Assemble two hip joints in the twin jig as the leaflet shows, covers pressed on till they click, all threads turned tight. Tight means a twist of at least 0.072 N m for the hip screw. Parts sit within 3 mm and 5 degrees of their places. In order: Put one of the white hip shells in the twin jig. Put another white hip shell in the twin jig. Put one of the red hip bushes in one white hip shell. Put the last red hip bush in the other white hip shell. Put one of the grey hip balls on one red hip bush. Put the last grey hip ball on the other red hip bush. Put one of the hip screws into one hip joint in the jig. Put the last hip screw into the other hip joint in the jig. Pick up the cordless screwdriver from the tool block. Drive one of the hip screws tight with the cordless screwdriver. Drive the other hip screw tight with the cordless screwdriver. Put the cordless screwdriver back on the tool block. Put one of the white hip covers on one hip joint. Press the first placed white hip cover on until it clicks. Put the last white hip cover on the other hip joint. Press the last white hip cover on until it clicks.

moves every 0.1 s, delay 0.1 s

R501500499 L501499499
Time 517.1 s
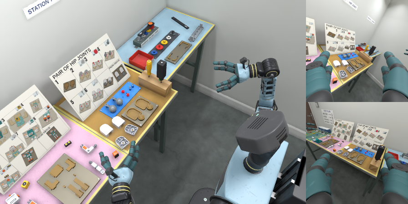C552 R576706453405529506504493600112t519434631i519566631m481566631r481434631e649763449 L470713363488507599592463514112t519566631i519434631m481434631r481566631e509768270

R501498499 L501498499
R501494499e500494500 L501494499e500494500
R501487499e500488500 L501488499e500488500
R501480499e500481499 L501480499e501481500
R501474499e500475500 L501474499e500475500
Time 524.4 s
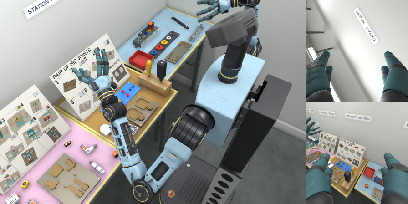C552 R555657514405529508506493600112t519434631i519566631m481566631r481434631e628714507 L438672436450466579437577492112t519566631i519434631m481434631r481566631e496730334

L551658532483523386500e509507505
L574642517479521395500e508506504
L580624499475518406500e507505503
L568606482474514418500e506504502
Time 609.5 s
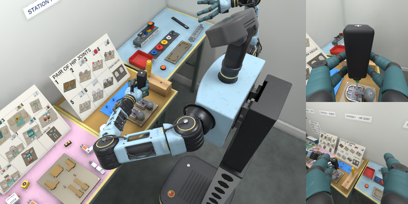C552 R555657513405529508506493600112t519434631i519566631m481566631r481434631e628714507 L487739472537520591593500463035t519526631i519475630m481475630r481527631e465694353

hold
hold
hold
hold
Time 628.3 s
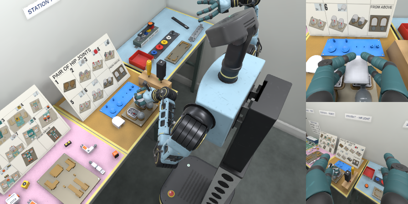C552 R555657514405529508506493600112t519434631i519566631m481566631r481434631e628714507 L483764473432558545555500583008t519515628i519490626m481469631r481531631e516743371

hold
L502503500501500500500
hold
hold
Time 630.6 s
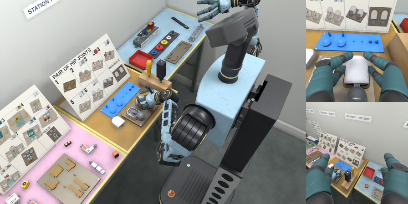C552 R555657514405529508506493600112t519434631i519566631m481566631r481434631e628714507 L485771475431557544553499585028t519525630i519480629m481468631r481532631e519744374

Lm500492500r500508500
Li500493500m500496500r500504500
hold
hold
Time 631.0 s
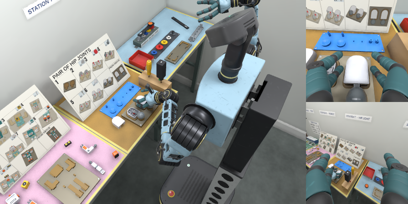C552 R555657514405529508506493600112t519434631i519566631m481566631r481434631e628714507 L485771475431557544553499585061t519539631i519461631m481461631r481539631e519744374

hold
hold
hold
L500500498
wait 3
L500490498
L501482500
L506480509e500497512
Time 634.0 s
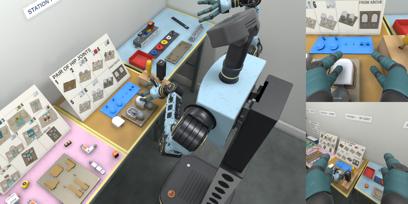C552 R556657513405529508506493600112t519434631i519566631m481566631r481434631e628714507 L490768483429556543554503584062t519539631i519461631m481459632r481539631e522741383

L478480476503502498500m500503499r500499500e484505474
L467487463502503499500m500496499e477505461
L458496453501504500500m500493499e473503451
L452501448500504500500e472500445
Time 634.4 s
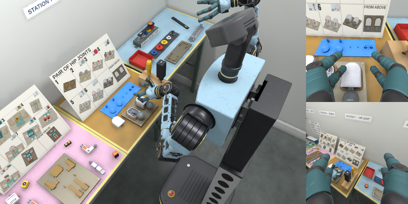C552 R555657514405529508506493600112t519434631i519566631m481566631r481434631e628714507 L485763477432557545555500583062t519539631i519461631m481466631r481539631e518743376

L450503447500504500500e473496443
L450503447500504500500e473491443
L452503448500504501500e475486444
L453504448500504501500e476482445
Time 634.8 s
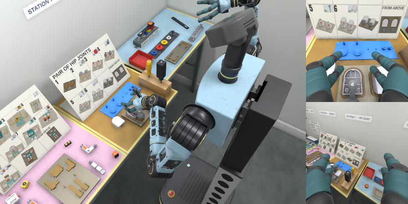C552 R555657514405529508506493600112t519434631i519566631m481566631r481434631e628714507 L469764461435558549559499580062t519539631i519461631m481462631r481538631e509742358

L460509456500504501500
L471516468
L483517481500502500500
hold
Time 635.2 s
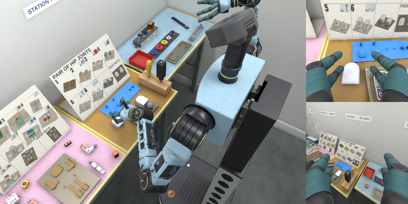C552 R555657513405529508506493600112t519434631i519566631m481566631r481434631e628714507 L456766447437557552563499578062t519539631i519461631m481461631r481538631e502737342

L498506496
hold
hold
hold
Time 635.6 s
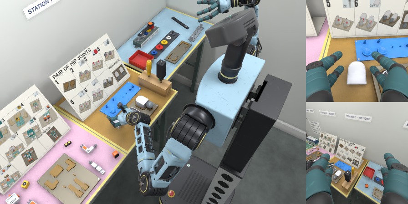C552 R555657514405529508506493600112t519434631i519566631m481566631r481434631e628714507 L454770445437557553564499577062t519539631i519461631m481461631r481538631e502736340

L500506498
L500512498
L500516498
L500518499
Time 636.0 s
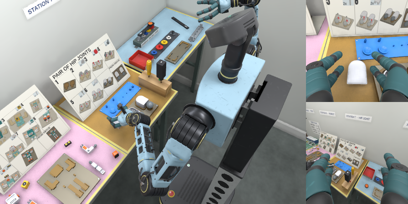C552 R555657514405529508506493600112t519434631i519566631m481566631r481434631e628714507 L453772444437557552564499577062t519539631i519461631m481461631r481538631e503737340

L500518498
L501517498t500494500i500506500m500506500r500494500
L501513498t500488500i500512500m500512500r500488500e501501501
L501508499t500488500i500512500m500512500r500488500
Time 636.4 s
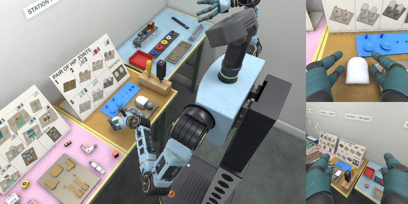C552 R555657514405529508506493600112t519434631i519566631m481566631r481434631e628714507 L453778444437557552564500577057t519536631i519463631m481464631r481536631e505738341

L500504499t500488500i500512500m500512500r500488500
Lt500500499i500501500m500503500r500497500
Lt500498499i500506498m500511498r500490498
Lt500494497i500513496m500519495r500481495
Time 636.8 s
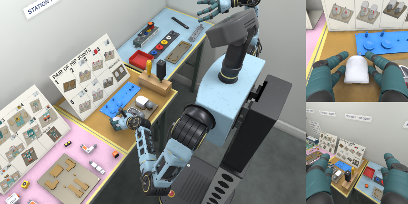C552 R555657514405529508506493600112t519434631i519566631m481566631r481434631e628714507 L454779444437557553564499577036t519526631i519474631m481468632r481532632e505738341

Lt500488497i500519494m500525493r500475493
Lt500490497r500475493
Lt500495499i500508497
Li500502499
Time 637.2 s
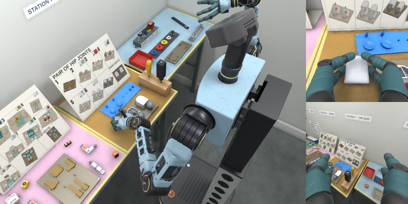C552 R555657514405529508506493600112t519434631i519566631m481566631r481434631e628714507 L453779444437557553564499577009t519515627i519490626m481469631r481531631e505738341

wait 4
L500500499
L500493499
L501485500
L506476503500499500500
L513471507500498500500
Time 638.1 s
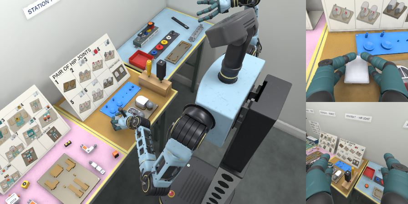C552 R555657514405529508506493600112t519434631i519566631m481566631r481434631e628714507 L453777444437557552564500577007t519515628i519491625m481469631r481531631e504738341

L526470515500496500500e507507517
L538472523500495500500e514512527
L545475528500494500500e520515535
L546480529500494500500e523514538
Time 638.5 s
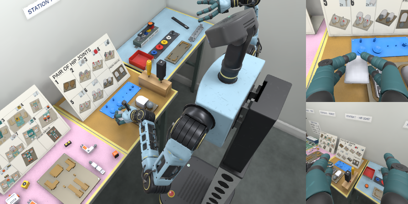C552 R555657514405529508506493600112t519434631i519566631m481566631r481434631e628714507 L460769448436558550561499579007t519515628i519491625m481469631r481531631e506739345

L537492523501495500500e520511530
L525504514501496500500
L513508506
L505506501
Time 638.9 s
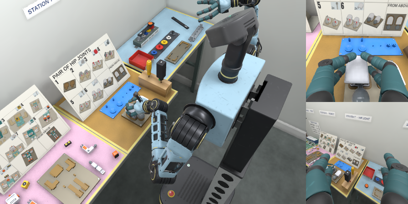C552 R555657514405529508506493600112t519434631i519566631m481566631r481434631e628714507 L473765457433558546556499583007t519515628i519491625m481469631r481531631e513743355

hold
L501501499500500500500
hold
hold
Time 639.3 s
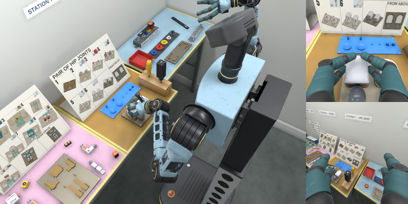C552 R555657514405529508506493600112t519434631i519566631m481566631r481434631e628714507 L474766457432558546555499583007t519515628i519491625m481469631r481531631e514744356

hold
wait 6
L500503499
L500507499501500500500
L500510499
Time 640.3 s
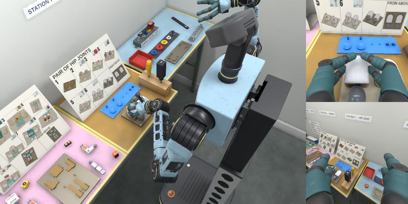C552 R555657514405529508506493600112t519434631i519566631m481566631r481434631e628714507 L474767457432558546555499583007t519515628i519491625m481469631r481531631e514744356

L501510499
L501509499
L501508499t500501500r500476493
Lt500506502i500493503m500517496r500483496
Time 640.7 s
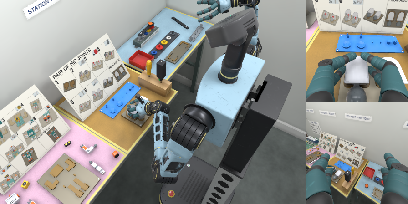C552 R555657514405529508506493600112t519434631i519566631m481566631r481434631e628714507 L474770457432557546555499583007t519515628i519491625m481469631r481531631e514744356

Lt500516503i500480505m500503499r500497499
Lt500522503i500472505m500493500r500507500
Lt500518502i500476503m500492500r500508500
Lm500492500r500508500
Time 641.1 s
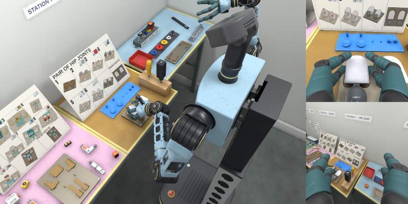C552 R555657514405529508506493600112t519434631i519566631m481566631r481434631e628714507 L474771457432557546555499583037t519529631i519476630m481467631r481533631e515744355

Lt500504500m500496500r500504500
Lm500499500
hold
hold
L500491499
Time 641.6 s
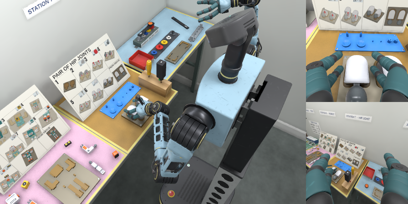C552 R555657514405529508506493600112t519434631i519566631m481566631r481434631e628714507 L474771457432557546555499583061t519539631i519462631m481461631r481539631e515744355

L499483497
L493481489e492497491
L486486479e489495482
L483495476e489494478
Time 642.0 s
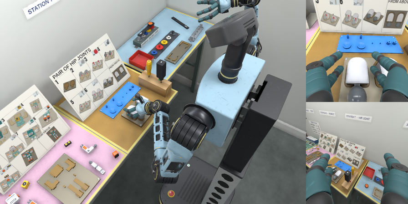C552 R555657514405529508506493600112t519434631i519566631m481566631r481434631e628714507 L473768456432557546556499583062t519539631i519461631m481461631r481539631e514744355

L484503478
L490508485
L495511492
L499513496r500499500
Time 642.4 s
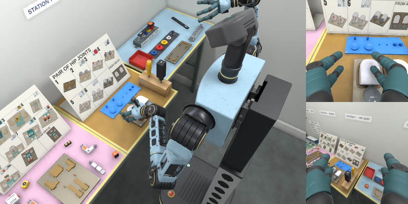C552 R555657514405529508506493600112t519434631i519566631m481566631r481434631e628714507 L468767450432557546556498583062t519539631i519461631m481461631r481540631e511742348

L500515497
L500515497
Lr500497500
Lr500496501
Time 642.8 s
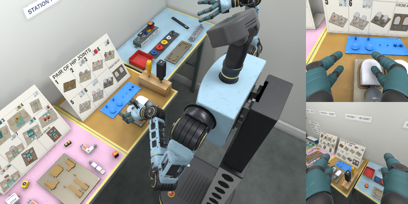C552 R556657513405529508506493600112t519434631i519566631m481566631r481434631e628714507 L468768449432556548555495583062t519539631i519461631m481461631r481541631e512742347

hold
Lr500495501
hold
Lr500494501
Lr500494502
L500507498
L500498498r500493502
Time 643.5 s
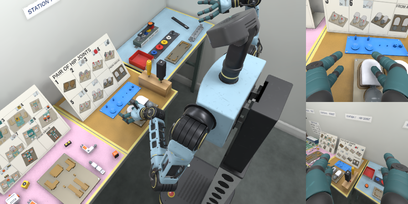C552 R556657513405529508506493600112t519434631i519566631m481566631r481434631e628714507 L468768449433555549555494583062t519539631i519461631m481461631r481541630e512742347

L501485496e495499502
L503470492e493497499
L507454485r500496500e493496494
L513446477r500502499e496495490
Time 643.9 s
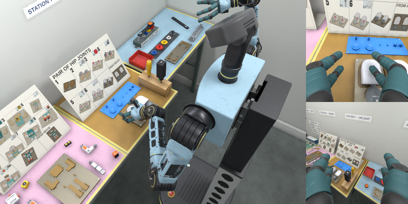C552 R555657514405529508506493600112t519434631i519566631m481566631r481434631e628714507 L468765449433557547555497583062t519539631i519461631m481461631r481536632e511742347

L515448474r500504499e498496488
L513457477e499497491
L509470483e499498495
L505483490
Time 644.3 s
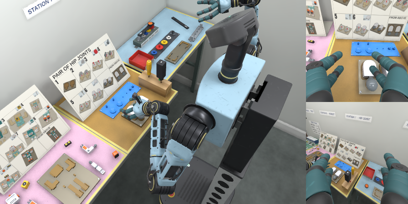C552 R555657514405529508506493600112t519434631i519566631m481566631r481434631e628714507 L472749442432557547556498583062t519539631i519461631m481461631r481538631e510740343

hold
hold
hold
hold
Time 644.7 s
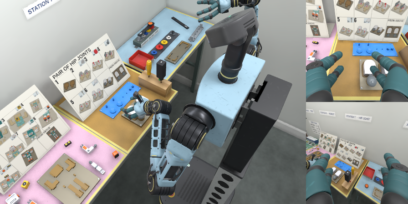C552 R555657514405529508506493600112t519434631i519566631m481566631r481434631e628714507 L473744439432557546556499583062t519539631i519461631m481461631r481539631e510740343

hold
hold
hold
hold
